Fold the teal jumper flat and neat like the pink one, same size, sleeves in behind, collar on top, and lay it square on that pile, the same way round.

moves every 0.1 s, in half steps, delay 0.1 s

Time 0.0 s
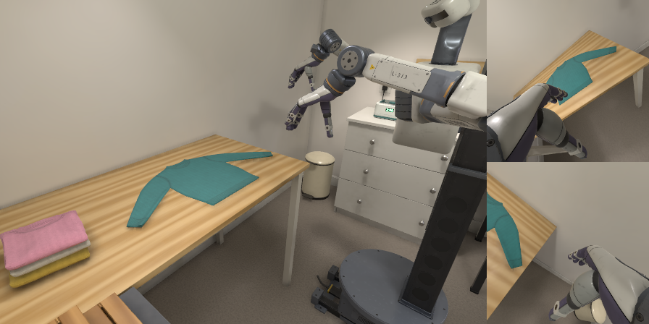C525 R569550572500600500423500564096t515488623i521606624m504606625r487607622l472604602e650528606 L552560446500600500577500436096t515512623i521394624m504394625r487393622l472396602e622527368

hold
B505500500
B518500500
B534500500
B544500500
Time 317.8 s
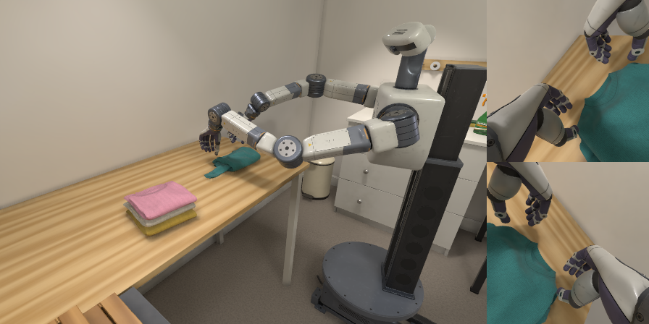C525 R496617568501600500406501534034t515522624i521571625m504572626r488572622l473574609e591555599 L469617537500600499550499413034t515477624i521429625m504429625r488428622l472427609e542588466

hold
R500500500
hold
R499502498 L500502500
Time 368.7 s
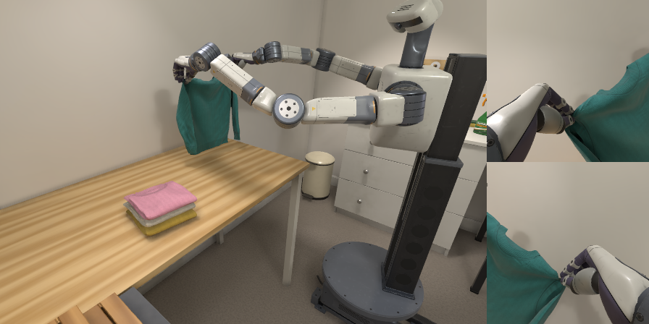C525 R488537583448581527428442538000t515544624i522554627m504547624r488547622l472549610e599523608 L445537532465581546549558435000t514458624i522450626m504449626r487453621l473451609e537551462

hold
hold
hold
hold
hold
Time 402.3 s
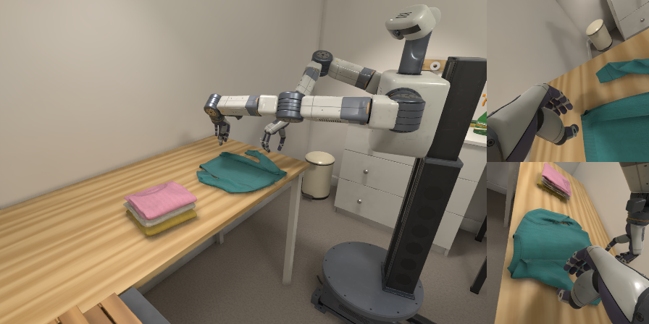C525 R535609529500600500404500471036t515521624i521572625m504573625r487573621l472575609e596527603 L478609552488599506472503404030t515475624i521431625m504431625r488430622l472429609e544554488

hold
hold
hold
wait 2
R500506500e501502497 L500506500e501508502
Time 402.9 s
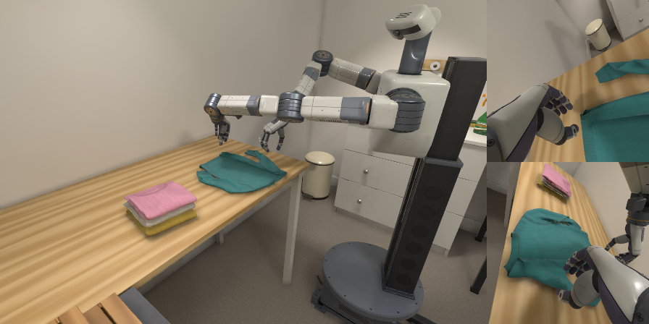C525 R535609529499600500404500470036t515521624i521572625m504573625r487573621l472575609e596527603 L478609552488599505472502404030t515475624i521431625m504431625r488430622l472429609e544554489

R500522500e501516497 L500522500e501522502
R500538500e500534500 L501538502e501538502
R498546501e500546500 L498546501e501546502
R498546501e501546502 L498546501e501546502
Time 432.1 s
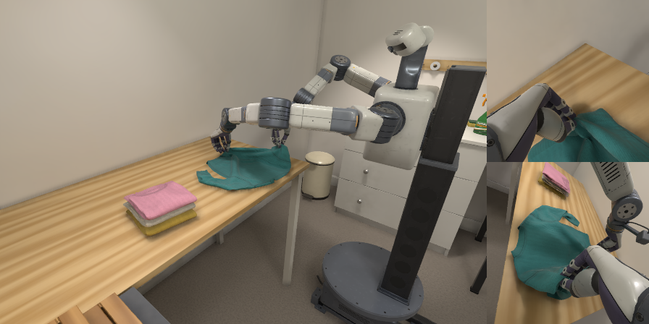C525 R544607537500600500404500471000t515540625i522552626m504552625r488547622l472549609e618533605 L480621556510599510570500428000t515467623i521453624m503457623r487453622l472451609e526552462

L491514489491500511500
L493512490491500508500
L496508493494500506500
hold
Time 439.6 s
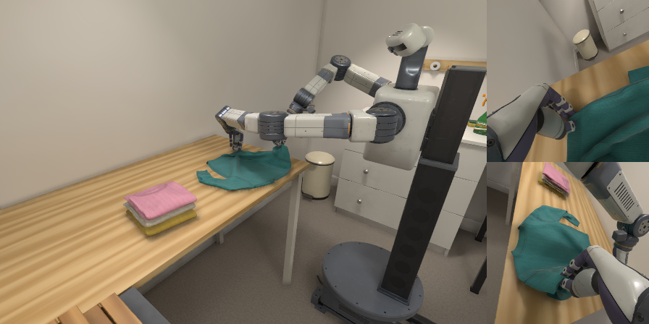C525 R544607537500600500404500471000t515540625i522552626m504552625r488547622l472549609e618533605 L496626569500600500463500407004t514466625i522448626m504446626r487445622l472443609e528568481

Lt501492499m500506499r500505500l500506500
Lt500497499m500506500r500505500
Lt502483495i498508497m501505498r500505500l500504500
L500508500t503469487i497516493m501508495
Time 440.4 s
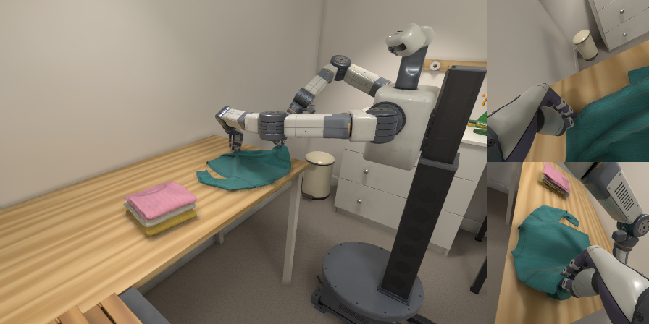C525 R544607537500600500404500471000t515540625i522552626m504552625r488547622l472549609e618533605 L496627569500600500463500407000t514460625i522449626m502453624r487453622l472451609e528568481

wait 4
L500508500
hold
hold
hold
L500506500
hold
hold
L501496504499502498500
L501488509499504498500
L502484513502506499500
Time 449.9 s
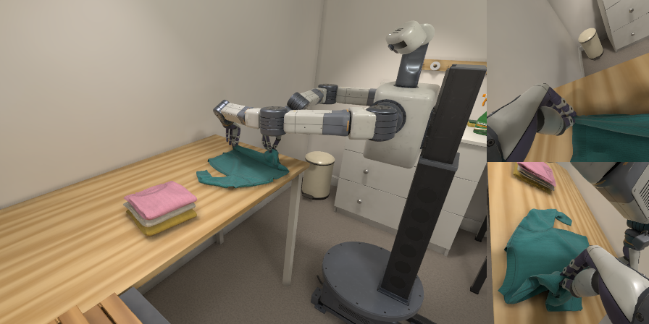C525 R535609530500600500401500490000t514540625i522552626m504552625r488547622l472549609e608563600 L493620574500600500468500405000t514459624i522449626m502453624r487453622l472451609e529565486

R531500544499490498500 L511502512e502492506
R535500546500490500500e540512550 L511504512
R538500547500490500500 L511504512
R536506543500488500500 L511504512
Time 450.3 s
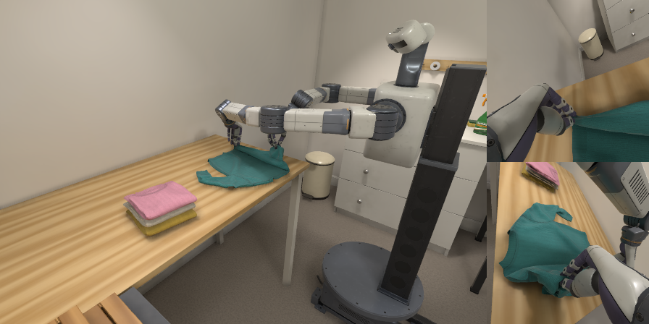C525 R542608540500600500402500482000t514540625i522552626m504552625r488547622l472549609e617564611 L495621576500600500468500405000t514459624i522449626m502453624r487453622l472451609e529564488

R534510540500488500500 L509506511
R529518536501490497500 L506506508
R525522531501490497500 L504508507
R521522524500490500500 L503506505
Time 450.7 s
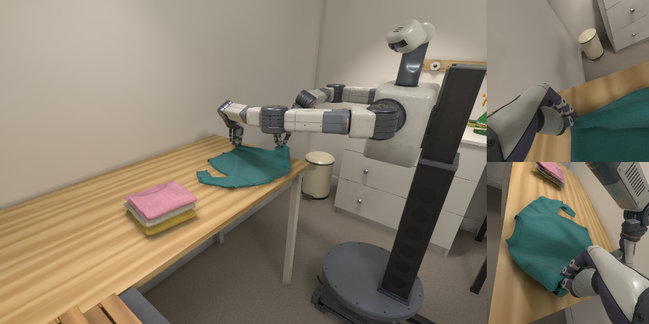C525 R549612547501600500404501473000t515540625i522552626m504552625r488547622l472549609e625566618 L496622578500600500468500405000t514459624i522449626m502453624r487453622l472451609e530565489

R515518519500494500500 L503504505
R508510509 L502502503
R502502503500498500500
R500500500
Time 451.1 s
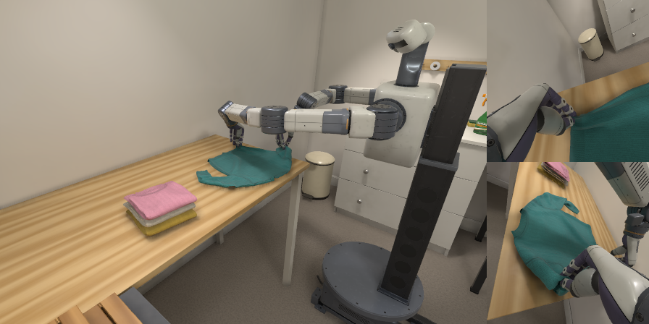C525 R551614550500600500404500470000t515540625i522552626m504552625r488547622l472549609e628567621 L497623579500600500468500405000t514459624i522449626m502453624r487453622l472451609e530565490

hold
hold
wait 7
R494492492 L499498498
R487484484 L497494495
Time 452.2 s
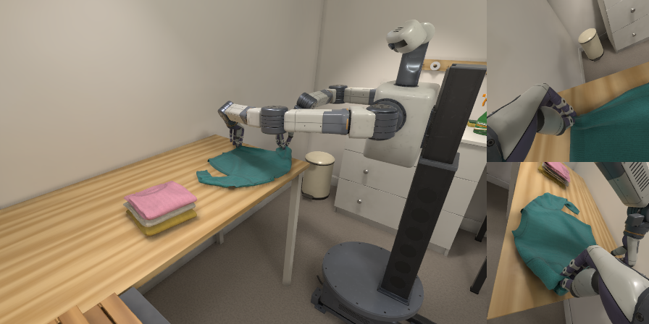C525 R551614550500600500405500470000t515540625i522552626m504552625r488547622l472549609e627567620 L497623579500600500468500405000t514459624i522449626m502453624r487453622l472451609e530565490

R480480477 L494492492
R476478471500502500500 L492492491
R470480462 L491494489
R465484458500504500500 L488494486499498498500
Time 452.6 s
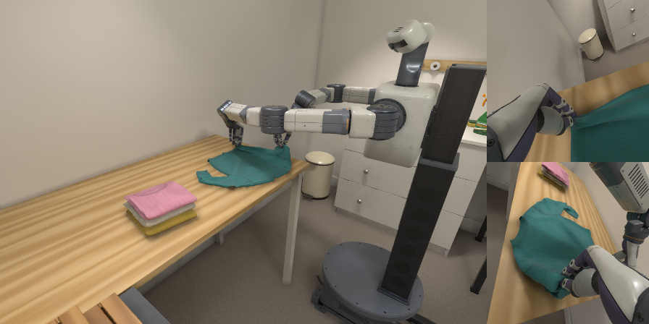C525 R546610544500600500404500471000t515540625i522552626m504552625r488547622l472549609e621565615 L495621577500600500468500405000t514459624i522449626m502453624r487453622l472451609e529565488

R463488455500506500500 L487496484
R463492455501508502500 L487496484500500500500
R463500455501510502500 L488500486
R463506455500510500500 L489502488
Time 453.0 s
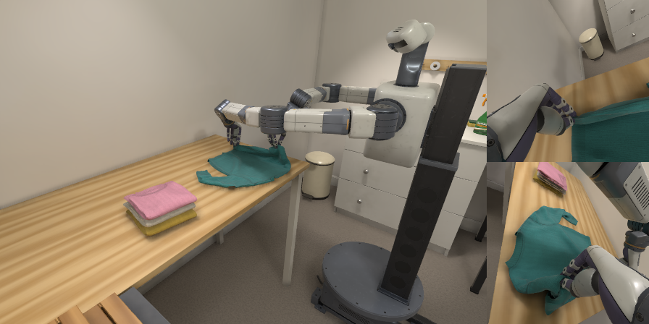C525 R538608535500600500403500476000t515540625i522552626m504552625r488547622l472549609e612563605 L493620574500600500468500405000t514459624i522449626m502453624r487453622l472451609e529564487

R463514455500512500500 L489504488
R462522458500512500500 L491506489
R467530462498514501500 L492508491
R473534467499518503500 L493508493
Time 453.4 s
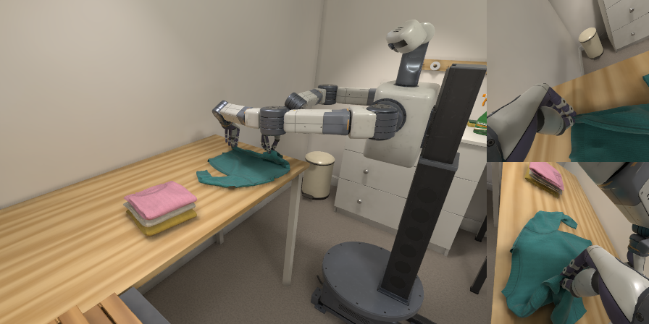C525 R530611525501600500401501484000t514540625i522552626m504552625r488547622l472549609e605565594 L491622572500600500468500405000t514459624i522449626m502453624r487453622l472451609e529565486

R480538473501518502500 L496510493
R481538479500516500500 L496510493
R486536486500514500500 L497510495
R491528489500510500500 L496508498
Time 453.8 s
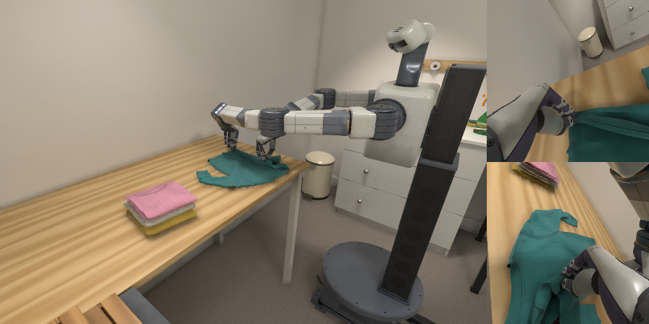C525 R525619520500600500400500497000t514540625i522552626m504552625r488547622l472549609e601568586 L490624570500600500468500405000t514459624i522449626m502453624r487453622l472451609e529567486

R497516495
R499504498
hold
hold
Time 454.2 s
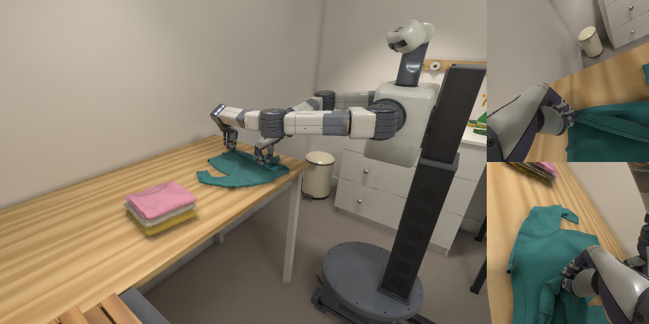C525 R525622519500600500400500500000t514540625i522552626m504552625r488547622l472549609e601569585 L489624570500600500468500405000t514459624i522449626m502453624r487453622l472451609e529567486

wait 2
Rt505535482i497478490 Lt506465482
Rt504525488i498486494m501496497r499505500l499505501 Lt504475488i497514493m502502497r500495500l499496501
Rt502503497i499502499m500507500r500510500l499511501 Lt502496497i498498499m502491500r499486502l500492500
Rt501488500i499513499m500512500r499522502l500517500 Lt502511500i500490500m501485501r500484500l500485500
Rt501485500i499515499m500514501r500516500 Lt503514501i502488500m501487501r501490499
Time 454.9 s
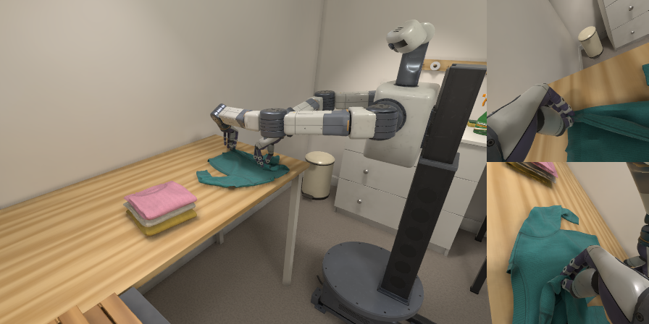C525 R525622519500600500400500500004t515539623i521557626m504558625r487558622l471559610e601569585 L489624570500600500468500405001t514460623i520445626m504444625r487441623l472443609e529567486

Rt501484501i499514499m500511501l501507499 Lt502515501i501486499m501488500r501493499l500493500
Rt500493500i500506500m500504500l501505500 Lt500507500i500493499m500495500l501495500
Rt500499500i500501500 Lt500501500i500498500
Ri500498500m500499500
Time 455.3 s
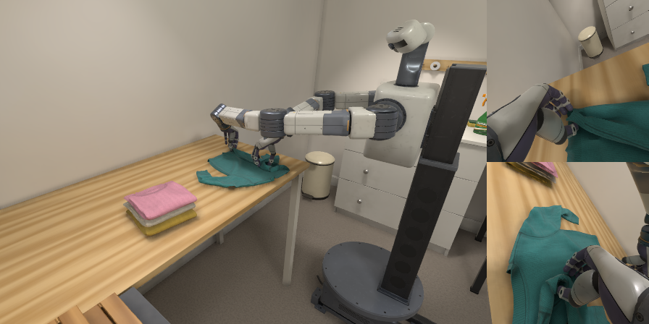C525 R525622519500600500400500500028t515525624i521569625m504568625r487568622l472569609e601569585 L489624570500600500468500405025t515473624i521433625m504434625r488435622l473433609e529567486

Lt500494499i500499500r500503500l500502500
Rt500504500r500496500l500496500 Lt501490498i500502499m500501499l500503500
Rt500508499i500498500m500499500r500495500 Lt501490498
Rt500508498i500497499m500498499 Lm500501500
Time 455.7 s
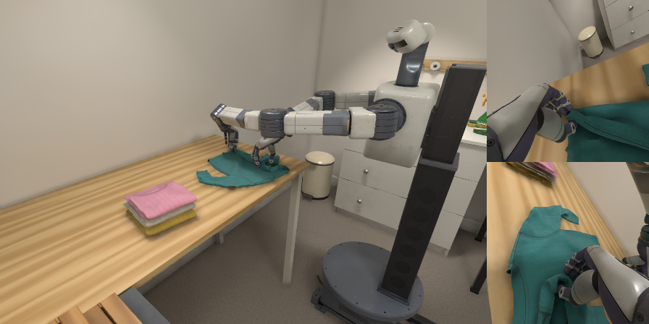C525 R525622519500600500400500500023t515529624i521567625m504567625r487565622l472566610e601569585 L489624570500600500468500405015t516464623i521435624m504435624r488437622l473435609e529567486

Rt500505499r500497500l500498500
Rt500501500i500499500l500498500 Lt499500500r500501500
Rt500498501i500501501 Lt499502501l500501500
Rt500497501m500500501 Lt499503501i500499500
Rr500499500l500499500 Lt500504501r500501500l500501500
Rm500499500 Lt500503501i500499501
Rm500499500r500499500l500499500 Lt500503501i500499501
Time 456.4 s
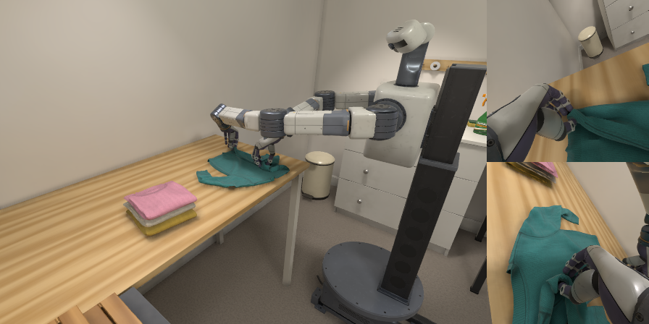C525 R525622519500600500400500500019t515531624i521566625m504565625r487561622l472563610e601569585 L489624570500600500468500405017t515467624i521434625m504435625r488439622l473437609e529567486

Rt500499500
Ll500501500
R500494500t500499500 L500496500
R501474502500502500500t500496500i500503500m500503500r500504500l500504500 L500482500500498500500t500505500i500497500m500497500r500496500l500496500
R502456503t500491500i500507500m500508500r500510500l500510500 L498464497500494500500t500511500i500493500m500492500r500490500l500489500
R502452506501506502500t500488500i500510500m500511500r501511500l499514500e502482506 L494452492500488500500t500514500i500491500m500489500r500487500l500488500
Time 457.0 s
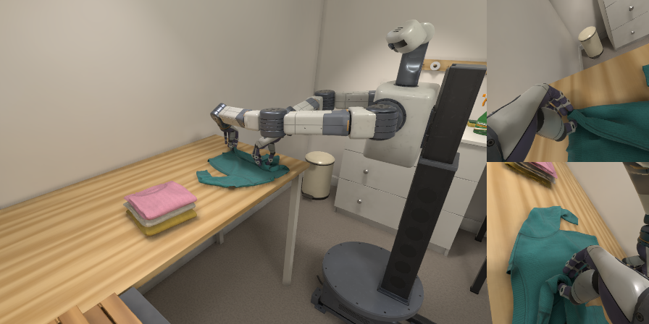C525 R525618519500600500400500501023t515528624i521567625m504566625r487563622l472565610e601566585 L489622570500600500469500405022t515470624i521432625m504434625r488437622l472435609e528565484

R501460516500512500500r501510500l500511500 L490448485500480500500t500511500i500493500r500490500l500489500
R504472538500522500500r500508500l500507499 L482448466500472500500r500493500l500493500
R507484558500530500500 L472450447500466500500e490458430
R508490574500532500500 L462454429500464500500e495456420
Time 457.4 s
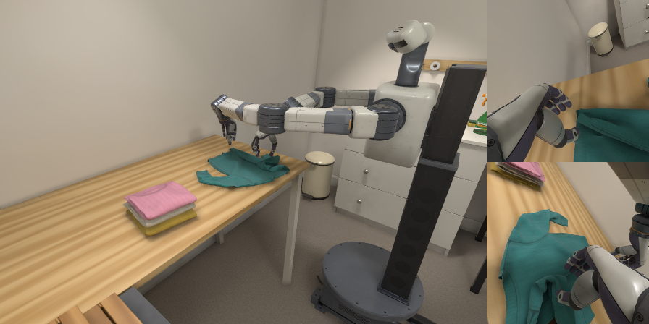C525 R525611525500600500401500513043t515518624i521576625m504576625r488576622l472578609e602564589 L486611565500600500486500401043t515482624i521424625m504424625r488424622l472422609e526557473

R508492581500534500500 L459460417500462500500
R508494577502534499500 L458468411500462500500
R506502563502532499500 L458480411500464500500
R502508554500532500500 L460486414500466500500
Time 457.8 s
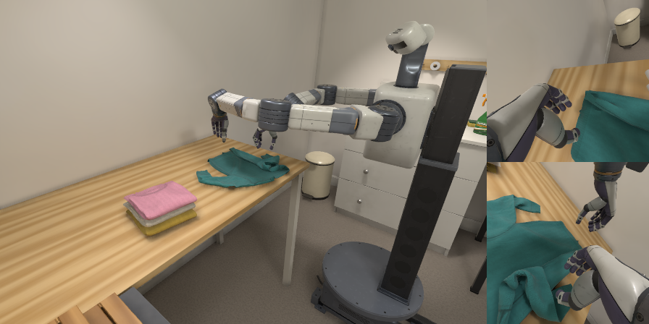C525 R527609541500600500407500537044t515518624i521576625m504576625r487577622l472579609e606563596 L478603547500600500514500401044t515483624i521424625m504424625r488423622l472421609e527552455

R500514548500532500500 L463488414500468500500e510486436
R500522540502530499500 L465490411500470500500e513488436
R500528536502530499500 L465492408500470500500e516494437
R499532527500528500500 L469496413500472500500e516498444
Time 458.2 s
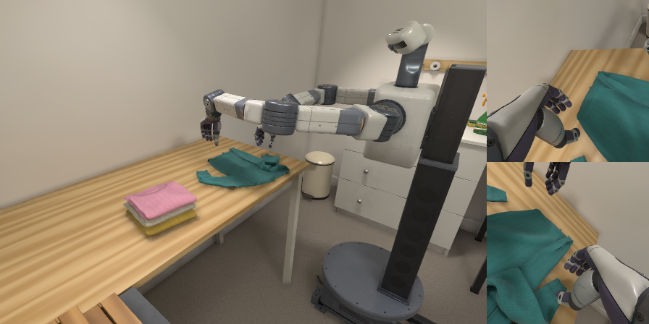C525 R527613551500600500418500557044t515518624i521576625m504576625r487577622l472579609e606564597 L470600528500600500537500407044t515483624i521424625m504424625r488423622l472421609e530550441

R498534523500524500500 L473498422500476500500e516500451
R499530517500520500500 L478498438498482501500e515500461
R498522511500516500500 L485498452497486499500
R499510506 L491498475499492498500
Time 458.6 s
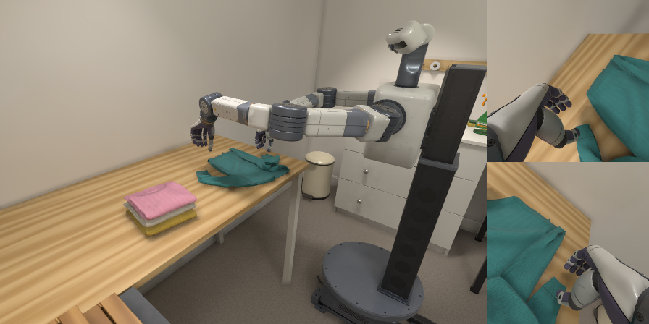C525 R527620555500600500429500571044t515518624i521576625m504576625r487577622l472579609e606568595 L464600512500600500552500415044t515483624i521424625m504424625r488423622l472421609e533550432

hold
R500500500 L500500500
hold
R500504500
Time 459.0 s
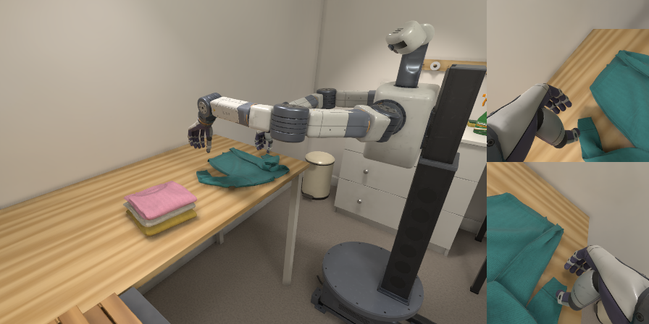C525 R527620556500600500431500572044t515518624i521576625m504576625r487577622l472579609e606568595 L463600510500600500554499416044t515483624i521424625m504424625r488423622l472421609e533550431

R498514501
R498526504
R499530503
R499526503
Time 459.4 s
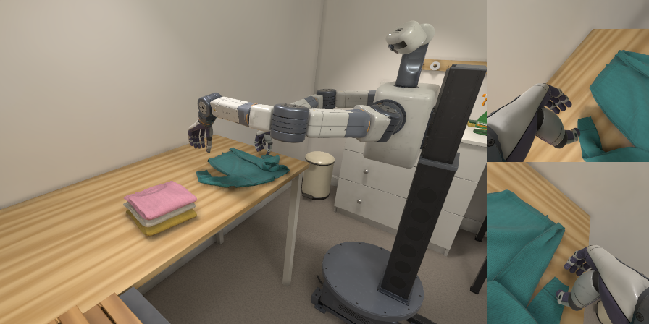C525 R527624556500600500431500572044t515518624i521576625m504576625r487577622l472579609e606570595 L464600510500600500554499416044t515483624i521424625m504424625r488423622l472421609e533550431

R498518501
R500512500
R500510500t500500501
hold
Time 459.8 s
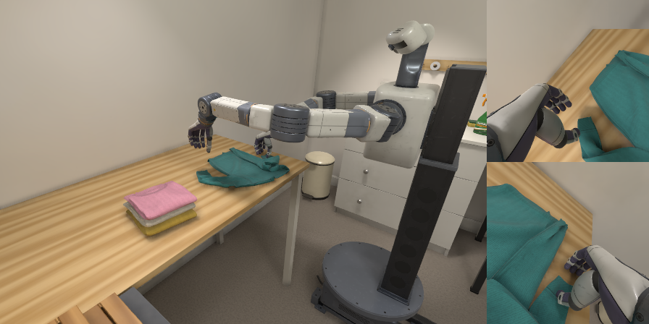C525 R526627556500600500431500572044t515518624i521576625m504576625r487577622l472579609e606571595 L464600510500600500554500416044t515483624i521424625m504424625r488423622l472421609e533550432

R500508500
hold
L498502501
hold
Rt501499500
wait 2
Rt501503500i500497500m500496500r500496500l501495500
Rt501505500i500495500m500495500r500495500l501493500
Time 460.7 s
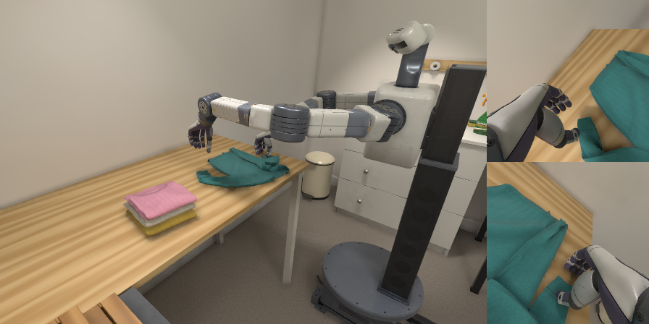C525 R526627556500600500431500572044t515517624i521576625m504576625r487577622l472579609e606571595 L464600510500600500554500416044t515483624i521424625m504424625r488423622l472421609e533550432

R500506500m500495500r500495500
Ri500495500m500495500r500495500l500494500
Rt500504500i500495500m500495500r500495500l500495500
R501506502t500505500i500495500m500495500r500495500l500495500
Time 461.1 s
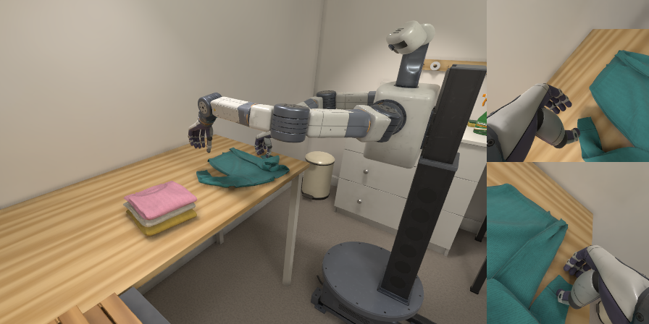C525 R526627556500600500431500572035t515520624i521570625m504570625r487570622l473570609e606571595 L464600510500600500554500416044t515483624i521424625m504424625r488423622l472421609e533550432

Rt501500500i500495500m500495500r500495500l500495500
Rt500499500i500495500m500495500r500495500l500496500
Rt500499500i500495500m500495500r500495500l500496500
Ri500495500m500495500r500495500l500496500
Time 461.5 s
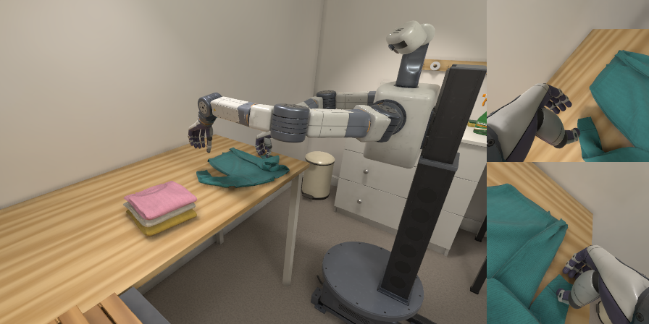C525 R527627556500600500431500572028t515520624i521564625m504563625r487564622l473564609e606571595 L464600510500600500554500416044t515483624i521424625m504424625r488423622l472421609e533550432

Ri500495500m500495500r500494500l500496500
Ri500495500m500495500r500494500l500496500
Ri500495500m500495500r500494500l500496500
Ri500495500m500495500r500494500l500496500
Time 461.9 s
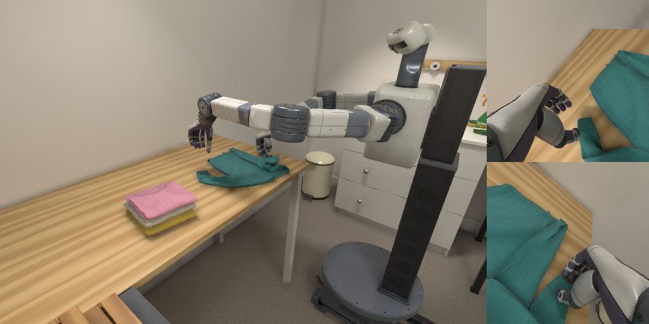C525 R527627556500600500431500572022t515520624i521557626m504557625r487557622l472559609e606571595 L464600510500600500554500416044t515483624i521424625m504424625r488423622l472421609e533550432

Ri500494500m500495500r500494500l500496500
Ri500494500m500495500r500494500l500496500
Ri500494499m500494500r500495500l500496500
Rt500507500m500499500l500494500
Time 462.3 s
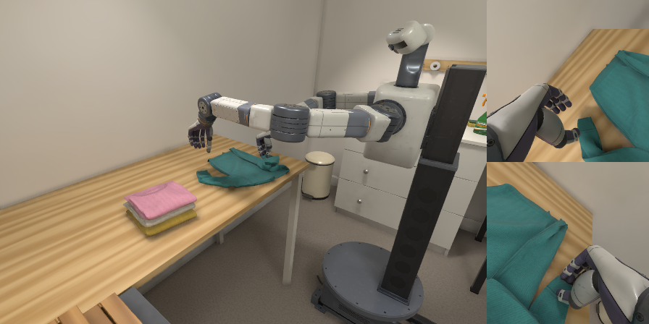C525 R527627556500600500431500572016t515520624i521551626m504551626r487550622l472554609e606571595 L464600510500600500554500416044t515483624i521424625m504424625r488423622l472421609e533550432

Rt501522496i499491497m500496498
Rt503535490i499485493m501493496
Rt504537486i498482491m501489495
R500506500
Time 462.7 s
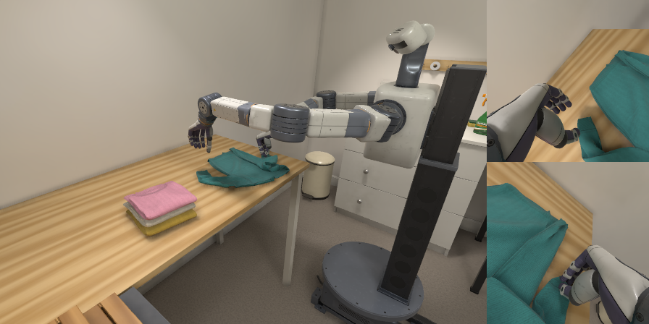C525 R527627556500600500431500572000t515533623i519546624m505546624r487547622l472549609e606571595 L464600510500600500554500416044t515483624i521424625m504424625r488423622l472421609e533550432

hold
Rt504531486m500491495
hold
hold
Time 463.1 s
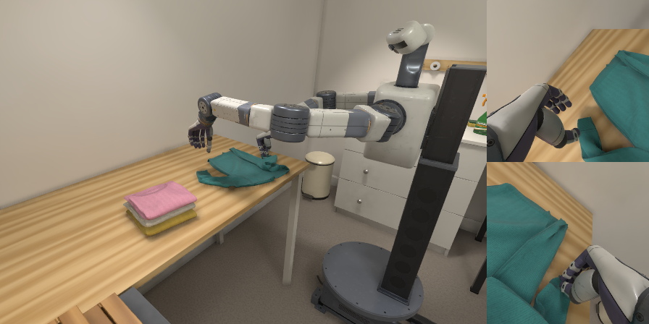C525 R527627556500600500431500572000t515535623i521546624m504545624r487547622l472549609e606571595 L464600510500600500554500416044t515483624i521424625m504424625r488423622l472421609e533550432

hold
Rt505530486
hold
R500508500
Rm502492495
R501506502
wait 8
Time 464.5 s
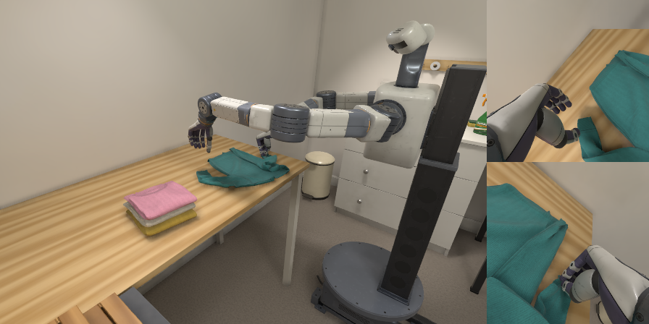C525 R527627556499600500431500572000t513538622i521546624m503546625r487547622l472549609e606571595 L464600510500600500554500416044t515483624i521424625m504424625r488423622l472421609e533550432

hold
R498494501500498500500 L503500483500494500500
R498480501500494500500 L510498465501488502500
R497464499500490500500 L518496445501482502500
R496452498500488500500 L526496430500478500500
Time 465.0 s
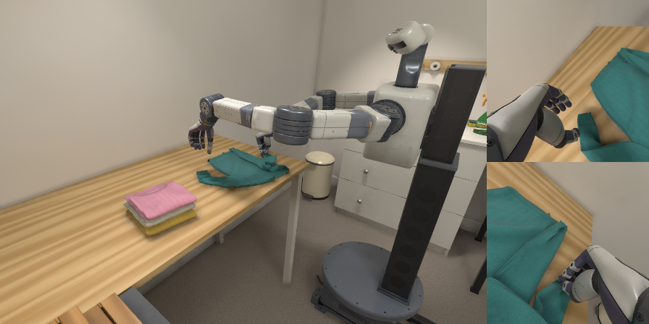C525 R526623557500600500428500569000t513538622i521546624m502546625r487547622l472549609e606569596 L466599503499600500561500420044t515483624i521424625m504424625r488423622l472421609e537551424

R493446497500488500500 L532498421500474500500
R491446497499486498500 L537500418500472500500
R488448496501482497500 L540498419500470500500
R485448496500478500500 L546500421499468498500
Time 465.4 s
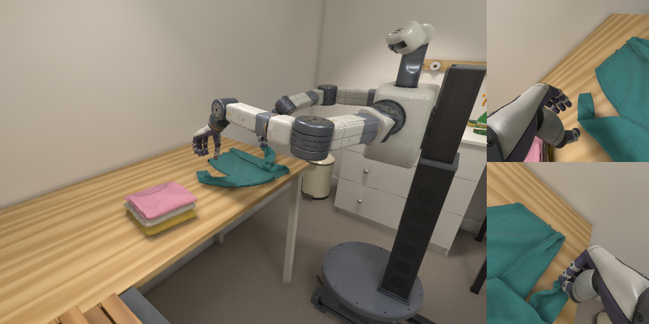C525 R524612556501600500421501561000t513538622i521546624m502546625r487547622l472549609e606562597 L473599485499600500576501435044t515483624i521424625m504424625r488423622l472421609e547556408

R481452489500472500500 L550500424499468498500
R472454483500470500500 L551502425500466500500
R462456475500468500500 L554504426500466500500
R457458471500468500500 L557504426502466499500e563542458
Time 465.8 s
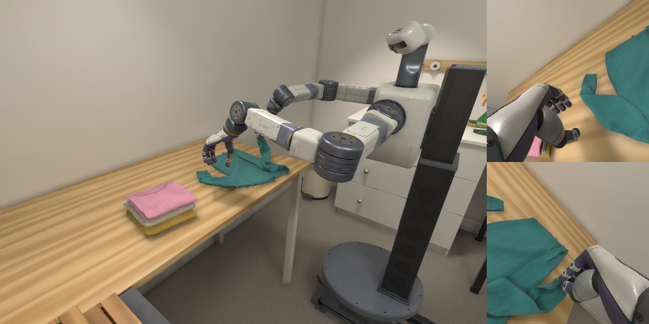C525 R518602552501600500409501542000t513538622i521546624m502546625r487547622l472549609e605557595 L485599469499600500590501456044t515483624i521424625m504424625r488423622l472421609e561563396

R456462469498470501500e483478468 L554504433501468497500
R457468471498474501500e483472463 L549504444499472498500
R462476475501480502500 L542504455499478498500
R471484481501486502500 L531504467500484500500
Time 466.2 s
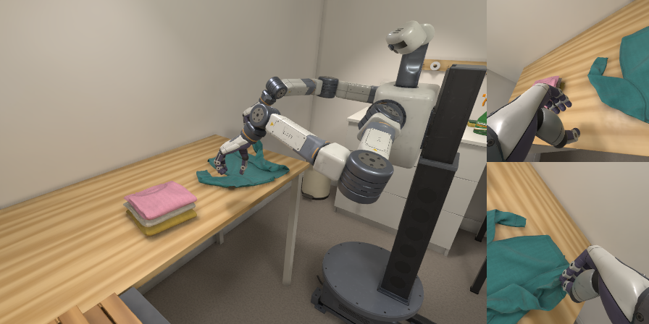C525 R509594546501600500403501524000t513539622i521546624m502547625r487547622l472549609e602552587 L496600457499600501597501476044t515483624i521424625m504424625r488423622l472421609e573571389

R484492491498492501500 L518502483500490500500
hold
hold
R500500500 L498500501499502498500
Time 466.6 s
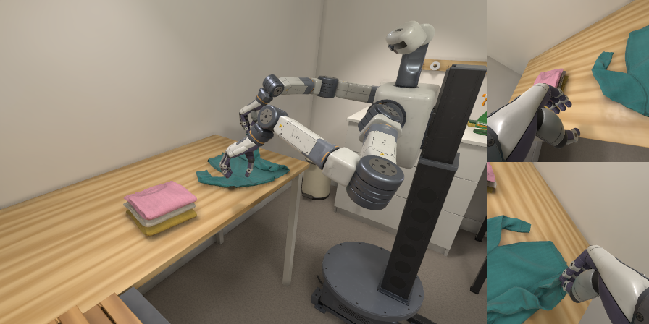C525 R507593545500600500402500520000t513539622i521546624m502547625r487547622l472549609e601552585 L498600454499600501598501481044t515483624i521424625m504424625r488423622l472421609e576572388

hold
hold
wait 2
R501500502 L499500503
R501500504 B500500501
